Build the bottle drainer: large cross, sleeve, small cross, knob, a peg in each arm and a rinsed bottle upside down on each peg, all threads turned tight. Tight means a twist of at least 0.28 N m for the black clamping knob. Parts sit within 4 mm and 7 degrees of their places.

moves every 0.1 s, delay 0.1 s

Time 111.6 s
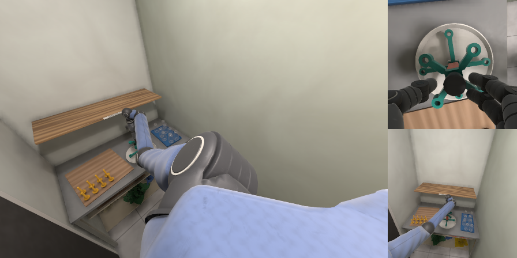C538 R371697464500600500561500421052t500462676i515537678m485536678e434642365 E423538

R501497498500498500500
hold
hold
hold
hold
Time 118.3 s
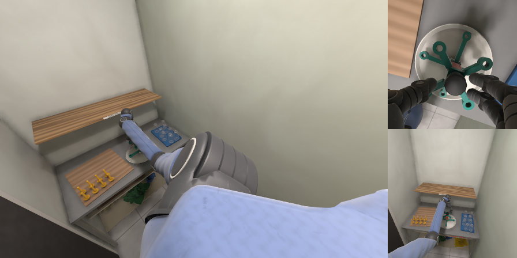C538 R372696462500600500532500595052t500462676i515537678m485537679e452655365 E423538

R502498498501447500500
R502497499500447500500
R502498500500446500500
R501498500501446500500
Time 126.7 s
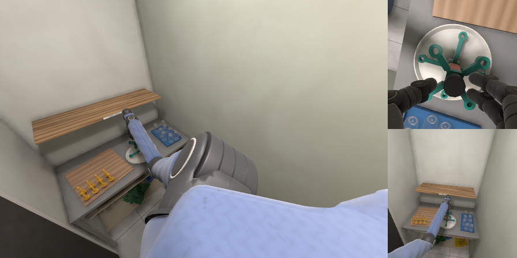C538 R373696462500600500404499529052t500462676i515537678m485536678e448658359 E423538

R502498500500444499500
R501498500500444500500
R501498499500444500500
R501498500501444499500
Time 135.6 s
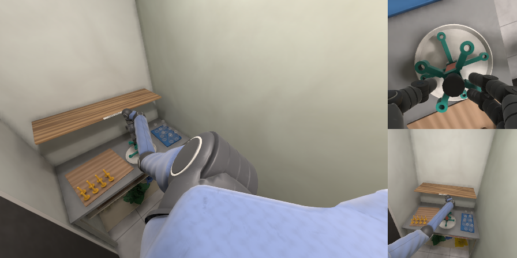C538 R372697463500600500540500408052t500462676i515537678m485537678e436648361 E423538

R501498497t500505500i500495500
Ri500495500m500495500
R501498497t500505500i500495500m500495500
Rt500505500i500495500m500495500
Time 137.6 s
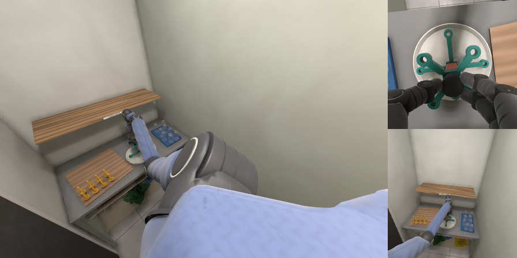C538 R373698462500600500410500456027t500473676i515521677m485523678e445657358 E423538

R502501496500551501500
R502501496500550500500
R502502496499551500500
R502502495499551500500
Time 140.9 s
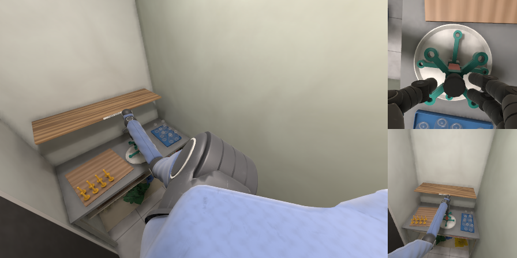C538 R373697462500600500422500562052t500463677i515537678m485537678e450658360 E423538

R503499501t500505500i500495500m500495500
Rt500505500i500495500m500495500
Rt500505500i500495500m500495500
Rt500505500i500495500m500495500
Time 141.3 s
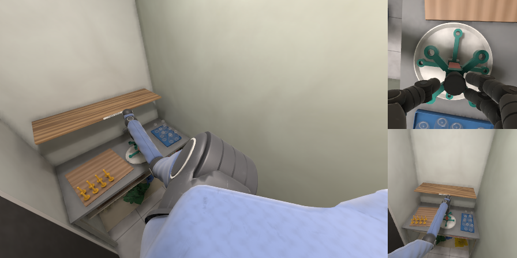C538 R373697462500600500422500562038t500470676i515530678m485530678e450658360 E423538

Rt500505500i500501500m500495500
Rt500505500i500501500m500495500
Rt500500501i500499500m500499500
R501498499500502500500t500510496i500490497m500491497
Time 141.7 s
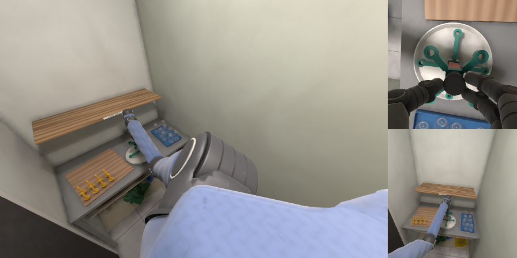C538 R373697462500600500422500562032t500474677i515530678m485527679e451658360 E423538

R500499499500513500500t500521491i500482495m500483494
R500500498500525500500t500529486i500477492m500476491
R500500498500538501500t500528487m500478492
R500500498500548501500i500478493m500477492
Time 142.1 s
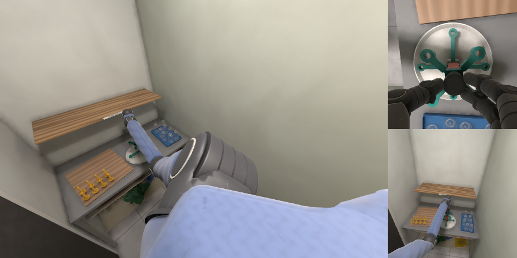C538 R373698462500600500435500576028t500476676i515527677m485525678e451658361 E423538

R500501499500552500500
R500502499500551500500
R500502500500552500500
R500502500499553500500e493485514
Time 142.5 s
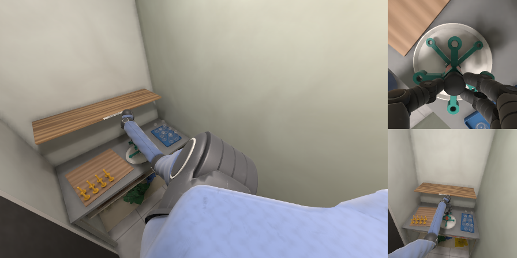C538 R373698462500600500505500600027t500476676i515527677m485524677e452656364 E423538

R500502500499553500500
R500502501500552500500
R501502501500552500500
R501502501499551500500
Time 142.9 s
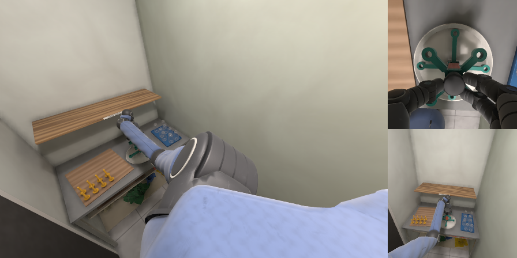C538 R372698463500600500575500566027t500476676i515526677m485524677e451651370 E423538

R502502501499542500500
R502502501500531500500
R503502501500518500500e492497497
R503502500
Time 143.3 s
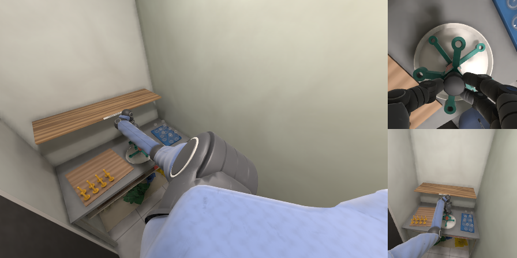C538 R372698463500600500600500505027t500476676i515526677m485524677e450646374 E423538

hold
hold
R503502500500522501500
R503502501500540501500
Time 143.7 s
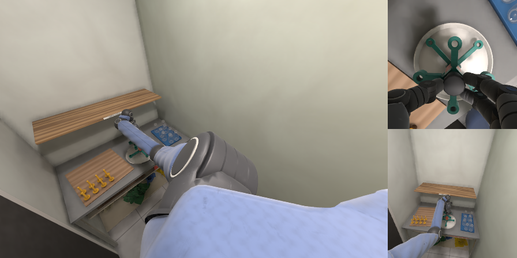C538 R372698463500600500600500498027t500475676i515526677m485524677e449645375 E423538

R503502501500529500500
hold
hold
R504502500500515500500e491499496
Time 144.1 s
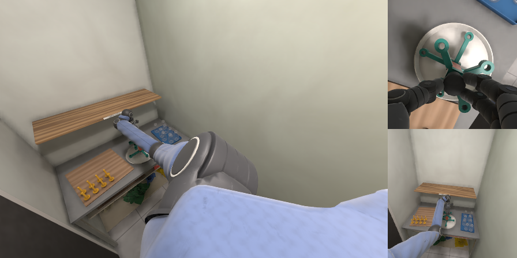C538 R372698463500600500594500466027t500476676i515526677m485524677e449643376 E423538

R504502500500527500500e492501495
R504502500500519500500e493501495
hold
hold
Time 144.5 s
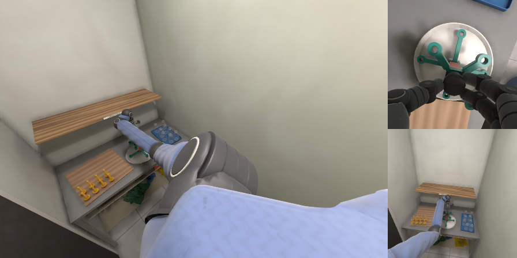C538 R372698463500600500583500445027t500475676i515526677m485524677e449644376 E423538

R504498499t500522491i500485495m500484494
R504495499t500508498i500495499m500494499
Rt500499500i500501500m500501500
R502495499t500498500i500502500m500502500
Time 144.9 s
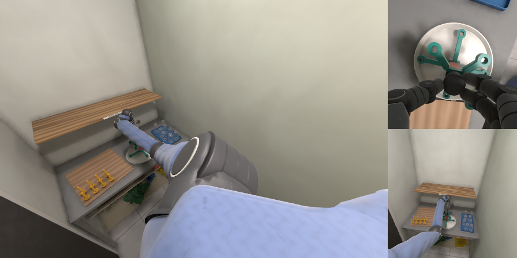C538 R373697463500600500583500445028t500475676i515526677m485524678e450644376 E423538

Rt500497500i500503500m500503500
Rt500497500i500504500m500504500
R502496499t500489500i500510500m500511500e493501494
R502493499i500508500e495502494
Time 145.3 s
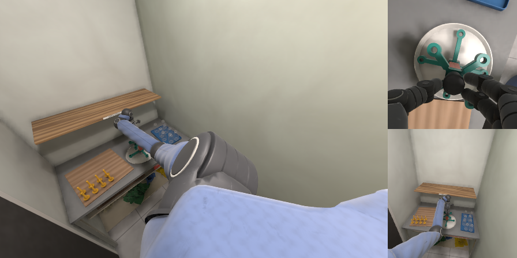C538 R372697463500600500583500444035t500471676i515530678m485528678e450643376 E423538

R501486498e498500498
R500479497501498501500e500499501
R497478495503488501500e500503498
R492482492505477501500
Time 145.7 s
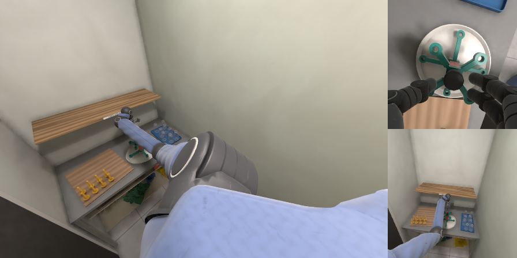C538 R372692463500600501583500445054t500461676i515537678m485537678e453645376 E423538

R488490489506471500500
R487497489507469500500
R487500489507469499500
R489501488506468498500
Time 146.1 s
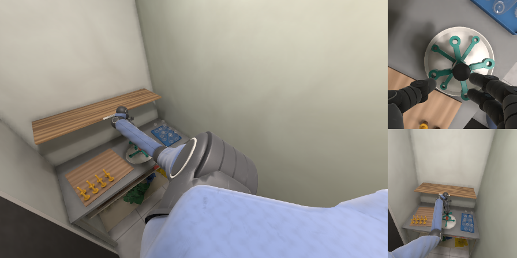C538 R367688460498600509598504483054t500461676i515537678m485538678e454650372 E423538

R490500488506467498500
R490500488506468497500
R490500487506468496500
R491500487506468496500
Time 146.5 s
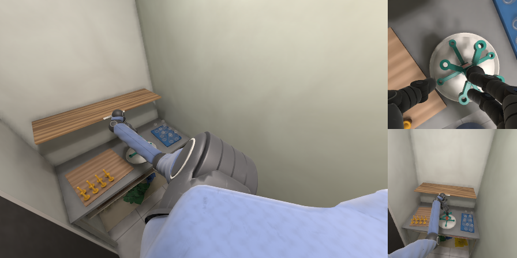C538 R362689455496599515595499533054t500461676i515537678m485538678e454656365 E423538

R491499487506468495500
R491500487506469495500
R492500487505468494500
R493500487505469494500
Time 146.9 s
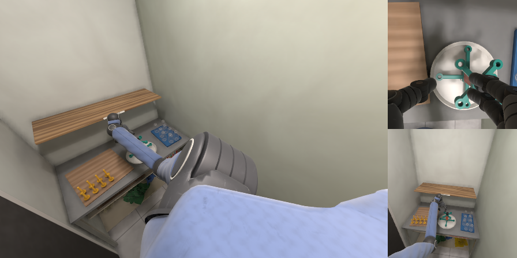C538 R357690450494598521567488573054t500461676i515537678m485538678e455661359 E423538

R492499487506469493500
R493500487506469493500
R493500487506468493500
R493500487506468492500
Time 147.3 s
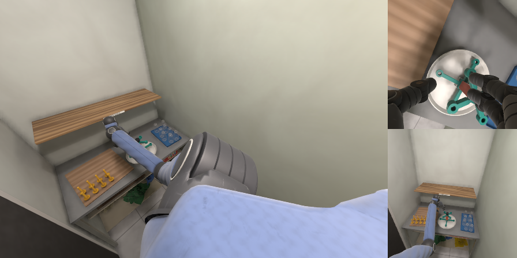C538 R353690445494596526523476594054t500461676i515537678m485538678e457665355 E423538

R493499487506469492500
R493500487506470491500
R493501487506470491500
R494499488506469491500
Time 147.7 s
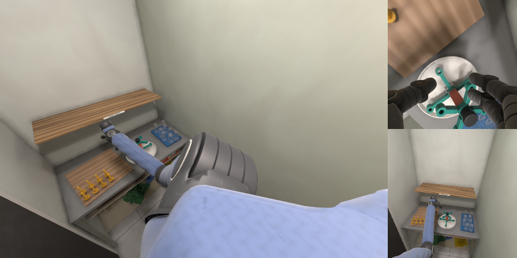C538 R350691440492595532472468591054t500461676i515537678m485538678e459668352 E423538

R494499488506470490500
R493499488507470490500
R494498488507470490500
R494498487507470489500
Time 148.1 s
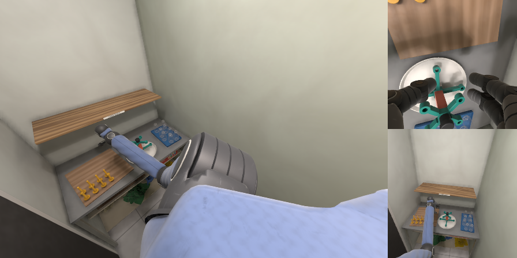C538 R346692435491593537430468564054t500461676i515537678m485538678e461669351 E423538

R494498488506471489500
R494497488506472489500
R495497490505478492500
R497498494503486495500
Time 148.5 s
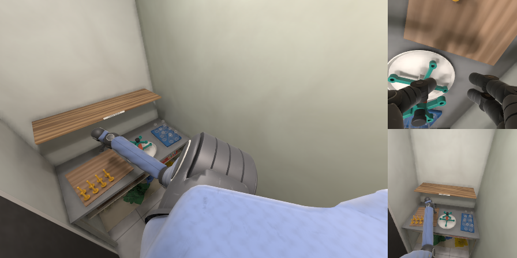C538 R343691430489590542404480518054t500461676i515537678m485538678e464670352 E423538

R499498496501493497500
hold
R501498499
hold
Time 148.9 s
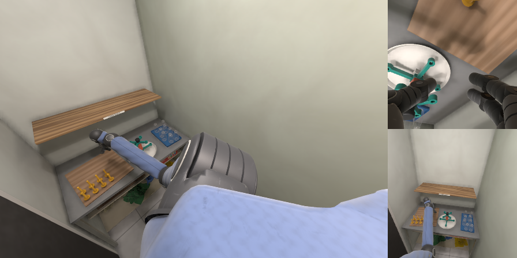C538 R342691429488590542402483508054t500461676i515537678m485538678e463670352 E423538

hold
B500495504
B500485511
B501476519
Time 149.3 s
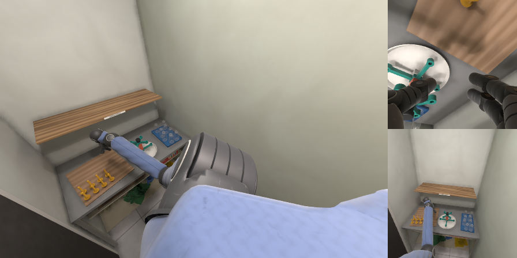C538 R342691430488590542402483508054t500461676i515537678m485538678e464670352 E423538

B502469525
B502464528
B501462529
B501464528
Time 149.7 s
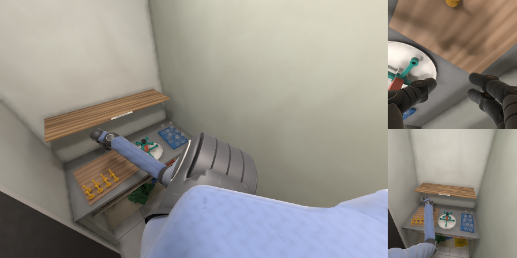C538 R342692430488590542402483509054t500461676i515537678m485538678e464670350 E423538

B502468525
B501474520
B500483514
B500493506
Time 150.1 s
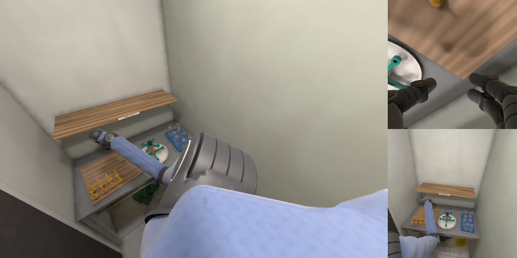C538 R342692428488590542402483509054t500461676i515537678m485538678e464670350 E423538

hold
hold
hold
hold
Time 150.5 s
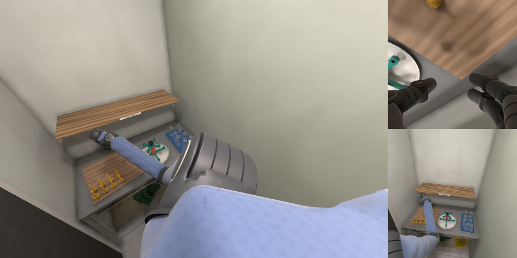C538 R342691429488590542402483509054t500461676i515537678m485538678e463670352 E423538

R502504496498500500500t500504500i500496500m500496500
R502508488495500499500t500512500i500489500m500488500
R503515478491500498500i500489500
R504522470488499497500t500507498i500495499m500494499
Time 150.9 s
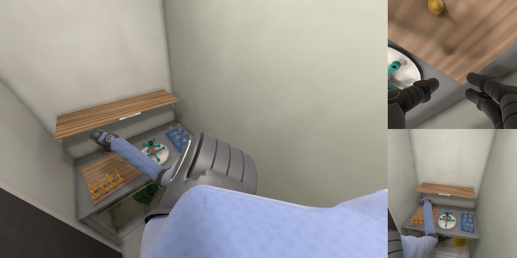C538 R342695425489592537402484510040t500468677i515531678m485531678e462671348 E423538

R505528466486499496500t500502500i500498500m500498500
R506531465484500496500t500507498i500496499m500495498
R506530466485500496500t500516495i500488497m500487496
R505527469486500497500t500501500i500499500m500499500
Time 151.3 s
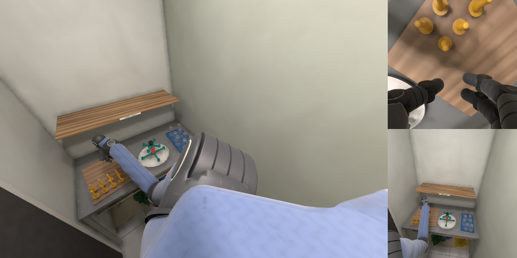C538 R345708410493599514401491511026t500476675i515525677m485524677e453676331 E423538

R504519477490500497500t500493503i500503502m500504502
R502510485494499498500
R502504493i500502501
hold
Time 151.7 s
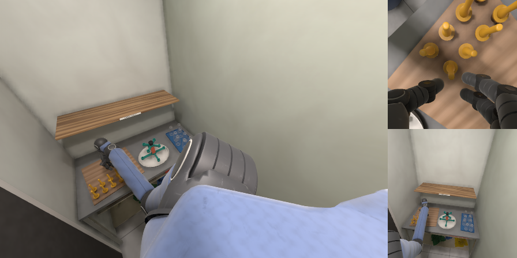C538 R346717401496600500401496511030t500473677i515525678m485525678e447677320 E423538

hold
hold
R501505498t500503499i500498500m500498500
R502513498500501500500t500512497i500492498m500492498
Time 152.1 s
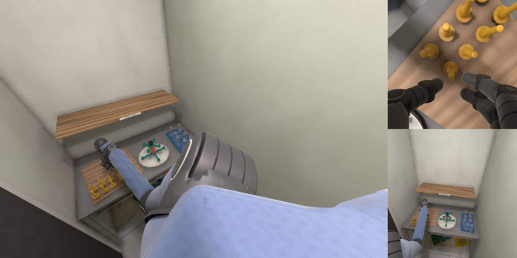C538 R346717401496600501401496511030t500473677i515525678m485525678e447677320 E423538

R502519498t500504499i500497499m500497499
R502522498t500512496i500490497m500491497
R501519498500500500500t500496501i500502501m500502501
R501512499t500495502
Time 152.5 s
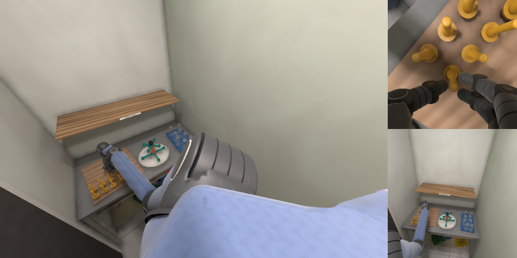C538 R347727401497600500401497512012t500484674i515518676m485518676e449678320 E423538

R501505499
Rt500497501m500502501
hold
hold
Rt500504500i500496500m500496500
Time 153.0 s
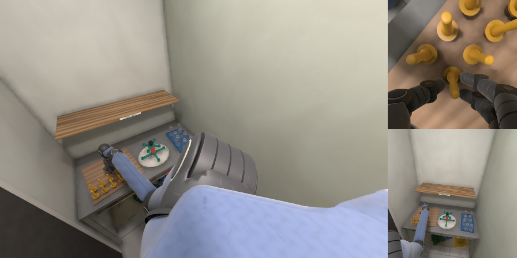C538 R347729401497600500401497512024t500476676i515522678m485522678e450678321 E423538

R500499499m500495500
Rt500505500i500495500m500495500
Rt500505500i500495500m500495500
R501498499t500505500i500495500m500495500
Rt500505500i500495500m500495500
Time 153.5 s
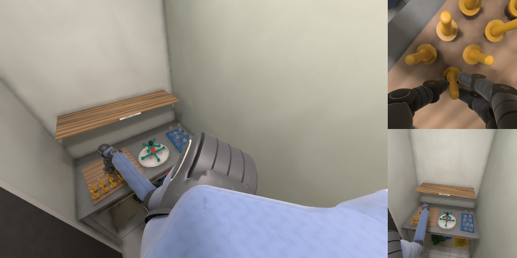C538 R347729401497600500401497512013t500482676i515517678m485517678e450678321 E423538

Rt500505500i500495500m500495500
Rt500499500i500499500m500495500
Rt500499500m500495500
Rt500503499i500497499m500499499
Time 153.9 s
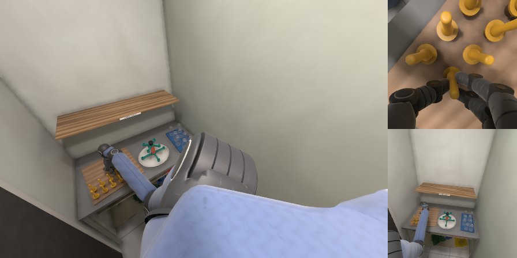C538 R347729401497600500401497512004t500486677i515514679m485511678e450678321 E423538

Rt500509497i500494498m500497498
Rt500512495i500491497m500495497
Rt500512495i500490496m500494497
Rt500510496i500489496
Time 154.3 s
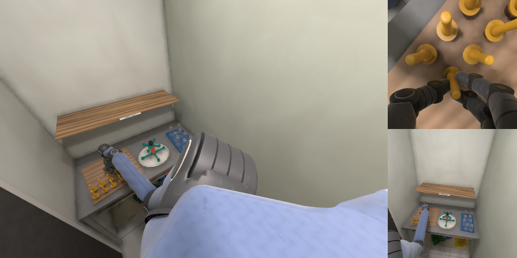C538 R347729401497600500401497512000t500488676i515514678m485507676e450678321 E423538

R501497499
R501489499i500488495
R502480501500499500500t500508496
R505477513501497500500
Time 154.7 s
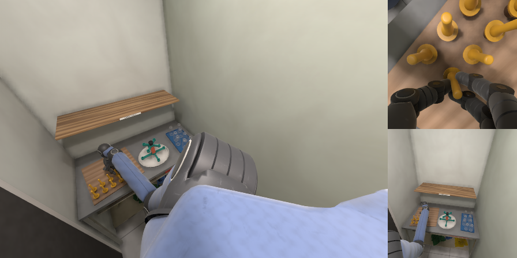C538 R347728401497600500401497512000t500489676i515514678m485504675e450678320 E423538

R507480528503494499500
R507488544502492500500
R506495554501490501500
R507497558499490502500
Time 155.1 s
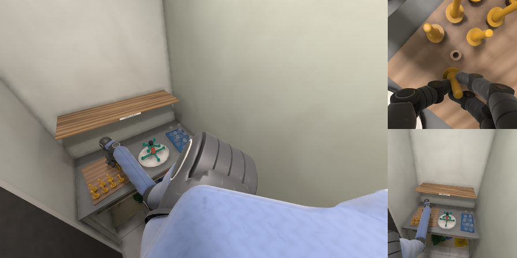C538 R349721413497600502400497504000t500489675i515514678m485504675e448675328 E423538

R511497559497490502500
R517496557497489502500
R523496554497490501500
R530496551497491500500
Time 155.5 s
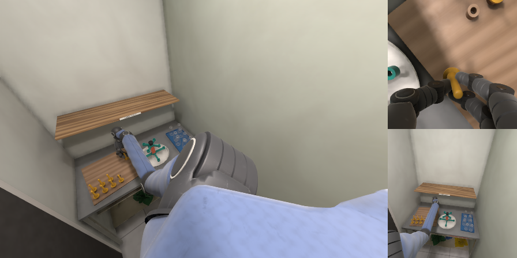C538 R354721438494600497401494488000t500489675i515514678m485504675e443664343 E423538

R536496547498491500500
R540495542500493500500
R544495540502495499500
R545495534504497498500
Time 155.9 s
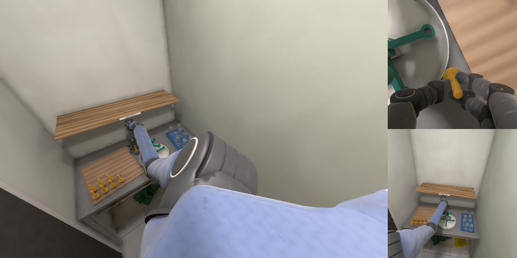C538 R369720460494600492403493475000t500489675i515514678m485504675e445656359 E423538

R544495528505498498500
R533496522504499499500
R519497515502499500500
R509497508
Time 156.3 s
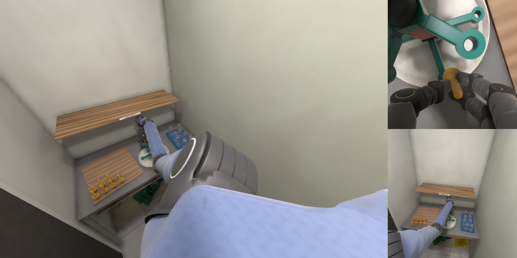C538 R386719473497600497404496471000t500489675i515514678m485504675e454656365 E423538

R503497501501500499500
hold
hold
R502498500498500503500
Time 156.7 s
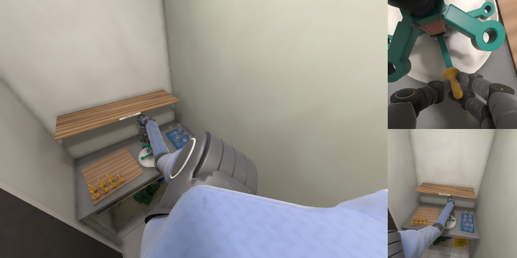C538 R389719476497600499404497471000t500489675i515514678m485504675e456656367 E423538

R503500501496500505500
R502502501496500505500
R501504499498500503500
R501505498499500501500
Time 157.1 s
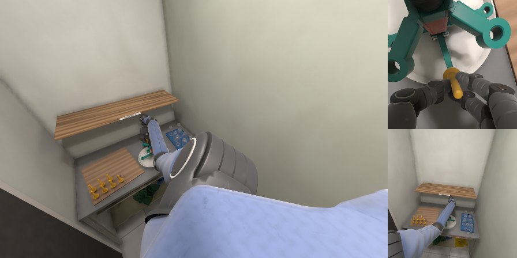C538 R389720476491599494405490471000t500489675i515514678m485504675e454654367 E423538

R501505498
R501505499
R501505498t500507498i500487495
R501503498
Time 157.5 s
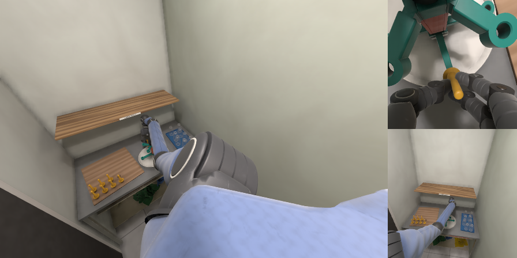C538 R389722477491599493405489471000t500489675i515514678m485504675e454654368 E423538

hold
hold
R501501498
R501502498
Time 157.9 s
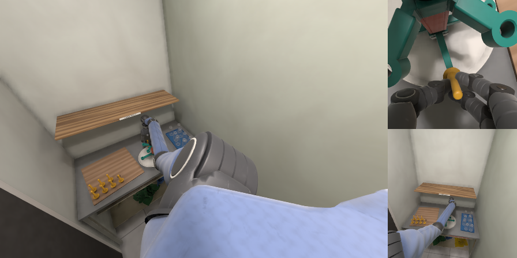C538 R389723477491599493405489471000t500489676i515514678m485504675e455654368 E423538

R501506498
R501510498
R501512498
R501516498t500509496i500489497
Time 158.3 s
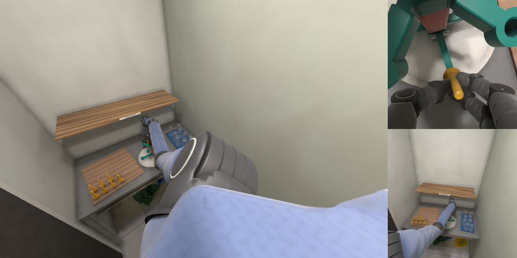C538 R389724477491599493405489471000t500490675i515514678m485504675e455654369 E423538

R500516498
hold
hold
hold
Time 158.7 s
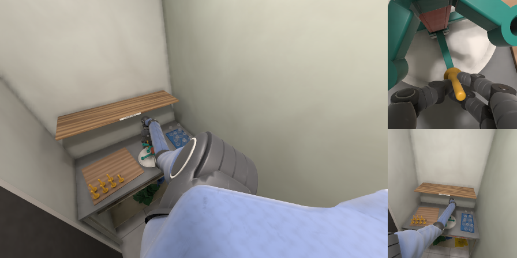C538 R388725479490599493405489471000t500491674i515517679m485504675e455653372 E423538

R501503495t500505499i500488497m500499500
R501496495t500502500i500495499
R501496495t500500499i500500499m500501500
Rt500499499i500502499m500502500
